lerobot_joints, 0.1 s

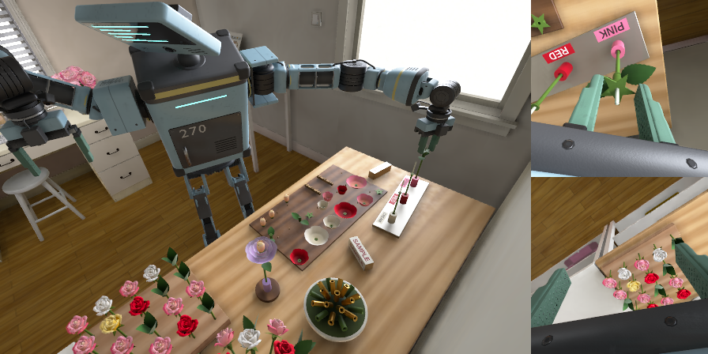R joints 25 122 17 119 129 -93 33, 320 -383 432, 0 0 -100, 0 100 0, 110. L joints 101 71 -82 47 88 -88 -32, 442 716 188, 1 0 -100, 12 99 0, 34. Torso joints 465. Base. Camera 1011 -84 780, -74 23 -63, 37 93 -9
{"right_j1.pos": 25.2, "right_j2.pos": 121.7, "right_j3.pos": 16.5, "right_j4.pos": 119.4, "right_j5.pos": 128.7, "right_j6.pos": -92.5, "right_j7.pos": 33.2, "right_grip.pos": 100, "left_j1.pos": 100.6, "left_j2.pos": 71.5, "left_j3.pos": -82.2, "left_j4.pos": 46.5, "left_j5.pos": 88.3, "left_j6.pos": -87.7, "left_j7.pos": -32.0, "left_grip.pos": 31, "t1.pos": 464.8, "forward.pos": 0.0, "left.pos": 0.0, "turn_left.pos": 0.0}

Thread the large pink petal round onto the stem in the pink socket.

{"right_j1.pos": 25.2, "right_j2.pos": 121.7, "right_j3.pos": 16.5, "right_j4.pos": 119.4, "right_j5.pos": 128.7, "right_j6.pos": -92.5, "right_j7.pos": 33.2, "right_grip.pos": 100, "left_j1.pos": 100.6, "left_j2.pos": 71.4, "left_j3.pos": -82.2, "left_j4.pos": 46.5, "left_j5.pos": 88.3, "left_j6.pos": -87.7, "left_j7.pos": -32.0, "left_grip.pos": 40, "t1.pos": 464.8, "forward.pos": -0.1, "left.pos": -0.1, "turn_left.pos": 0.0}
